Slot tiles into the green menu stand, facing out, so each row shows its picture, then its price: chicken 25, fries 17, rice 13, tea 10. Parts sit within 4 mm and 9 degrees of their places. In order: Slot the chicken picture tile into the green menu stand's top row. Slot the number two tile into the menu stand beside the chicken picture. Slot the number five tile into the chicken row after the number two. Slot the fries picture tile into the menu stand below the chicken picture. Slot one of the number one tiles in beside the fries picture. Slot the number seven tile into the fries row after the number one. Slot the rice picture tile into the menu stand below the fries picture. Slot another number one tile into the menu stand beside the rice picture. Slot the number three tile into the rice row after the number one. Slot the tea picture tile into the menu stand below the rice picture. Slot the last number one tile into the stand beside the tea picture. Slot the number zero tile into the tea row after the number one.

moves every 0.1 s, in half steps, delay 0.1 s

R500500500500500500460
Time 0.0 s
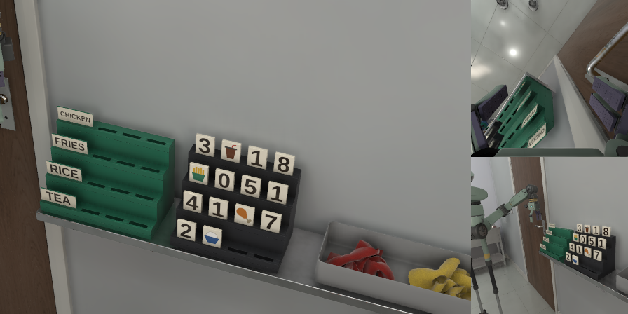C537 R392699550500600500468500595120e310671530

R503494499500504500460
R504484499501508498460e500484494
R519474494501512496460e510476495
R538470487501514496460e528480503
R564478477501514496460e551484513
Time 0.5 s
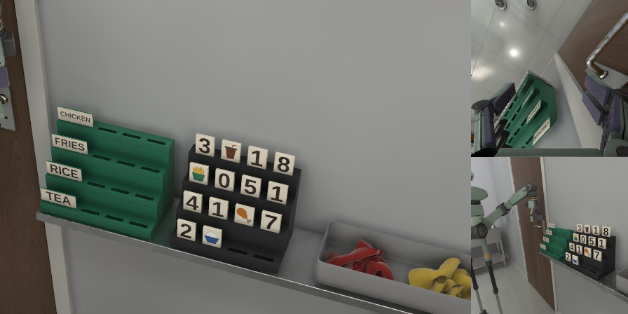C537 R395695549502600501475500597098e311668530

R585492471501512496460e564488517
R599502468501512496460e576490519
R602508466501512496460e579492516
R604510465502514494460e584492513
R604510465502514494460e583496509
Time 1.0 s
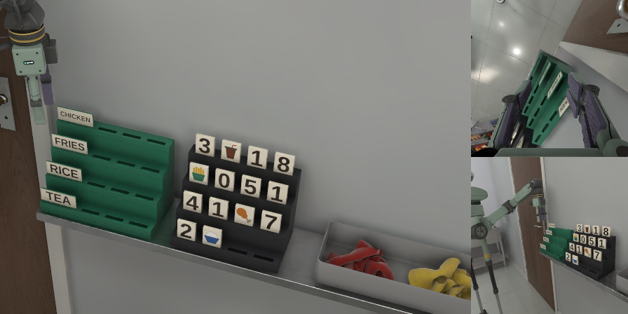C537 R419694541505600501486500599053e329665534

R604510465502512494467e587498506
R602510466501512496500e588500502
R604510467501514496500e592500497
R604512465502514494500e589504492
R604512465502512494500e590506488
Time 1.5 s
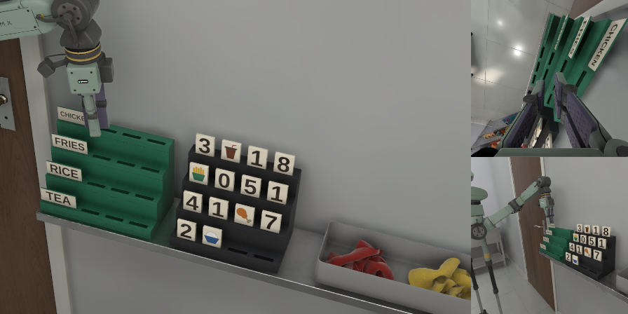C537 R447697532508600501499499600015e354664535

R606510466502512494500e592506482
R604510467502512494500e590506475
R604510465502514494500e592510470
R606510466502514494500e592512463
R604512465502514494500e592512457
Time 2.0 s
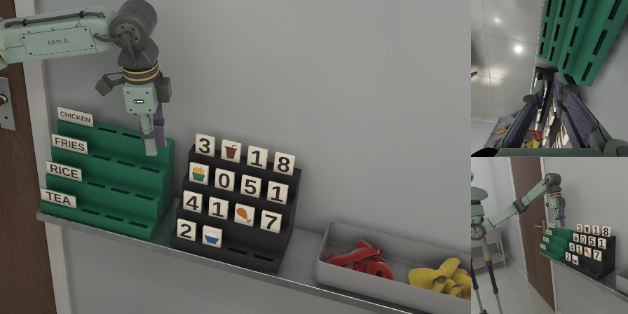C537 R475699523511599501511498599015e379666529

R606512466502512494500e593514449
R604510467502512494500e592514440
R599514470502514494500e587516434
R594520470502514494500e582518430
R578526475502512494500
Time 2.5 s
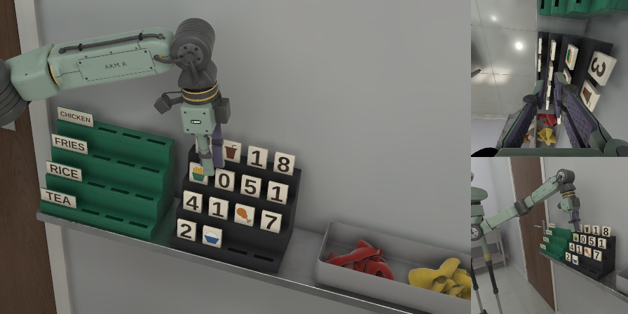C537 R502703513515599500523497597015e404669513

R556532483502512494500
R534534492502510494500
R515530501
R504518501
hold
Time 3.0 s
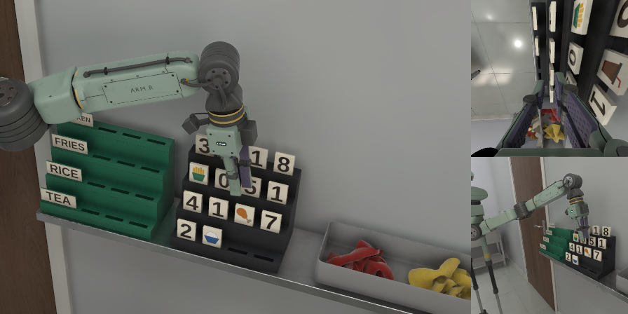C537 R513710510518598500530495595015e415674505

R500502500
hold
hold
R504504501
R508512501499500502500
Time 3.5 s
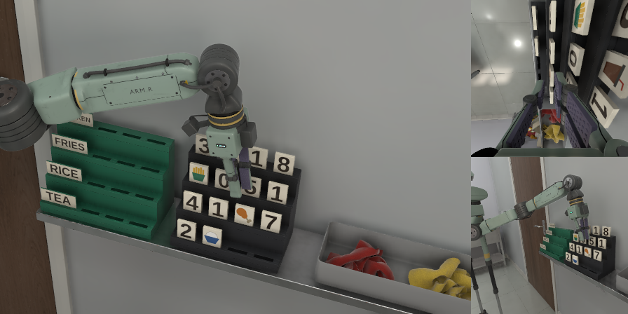C537 R513711510518598500530495595015e414675505

R513526500
R520542503
R518550504
R512550502
R504540501
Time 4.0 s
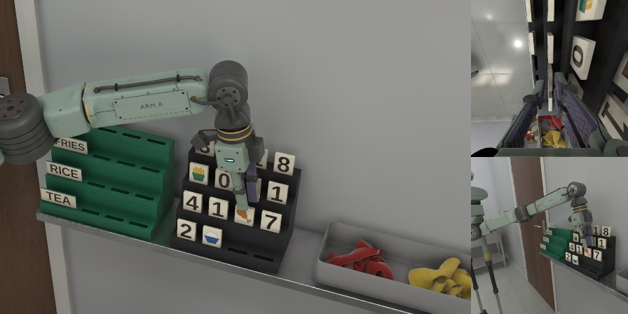C537 R517720510517598499530495595015e418679503

R502528501
R500514500
R500506500
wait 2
R501500498
R501500498500500500485
hold
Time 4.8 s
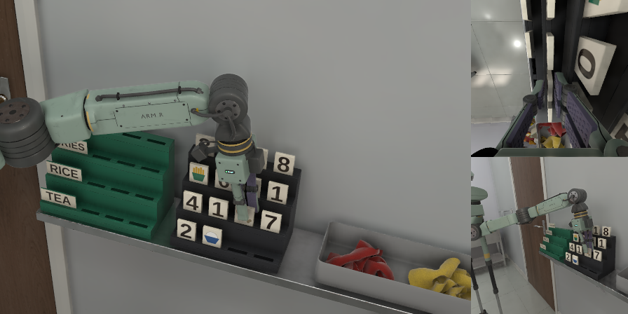C537 R517726511518598499530495595015e418683504

hold
hold
hold
hold
R500498500
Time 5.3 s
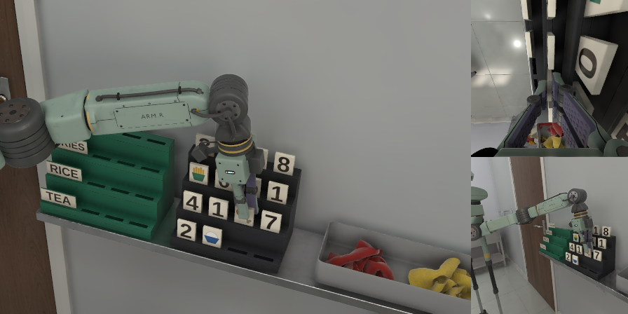C537 R517726510518598499530495595006e418683504

R499488497
R499476497e501482492
R497460495e503474486
R497446489
R490446480
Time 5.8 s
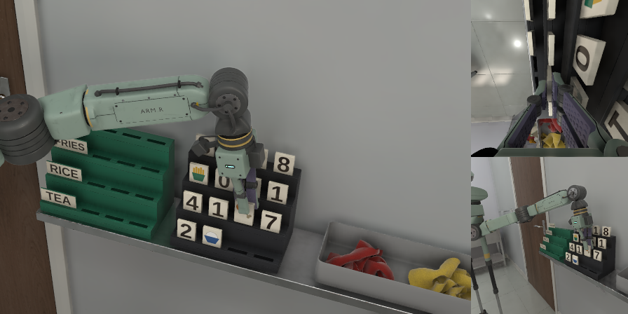C537 R517721510518598499530495595006e418680503

R481454475
R463464490
R446470510500500500500
R429472531e429476567
R418474544500500500500
